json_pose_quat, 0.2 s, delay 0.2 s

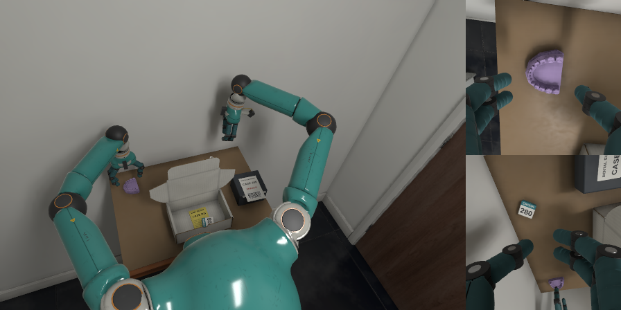R 517 -297 229, 6 14 -99, -95 32 -1, 22, tips 0 -20 145, 12 19 147, -12 19 146. L 601 89 72, 0 0 -100, -9 -100 0, 71, tips 0 45 145, 12 -44 146, -12 -44 147. Base. Camera -195 189 1067, 54 -40 -74, -51 -86 10
{"right": {"position": [0.517, -0.297, 0.229], "rotation": [0.064, -0.580, 0.811, 0.042], "gripper": 0.022, "thumb": [0.000, -0.020, 0.145], "index": [0.012, 0.019, 0.147], "middle": [-0.012, 0.019, 0.146]}, "left": {"position": [0.601, 0.089, 0.072], "rotation": [0.000, -0.999, 0.044, 0.002], "gripper": 0.071, "thumb": [0.000, 0.045, 0.145], "index": [0.012, -0.044, 0.146], "middle": [-0.012, -0.044, 0.147]}, "base": [0.000, 0.000, 0.000]}

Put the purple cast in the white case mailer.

{"right": {"position": [0.517, -0.296, 0.229], "thumb": [0.000, -0.021, 0.146], "index": [0.012, 0.019, 0.146]}, "left": {"position": [0.603, 0.088, 0.052], "rotation": [0.000, -0.999, 0.042, -0.002], "gripper": 0.072}}
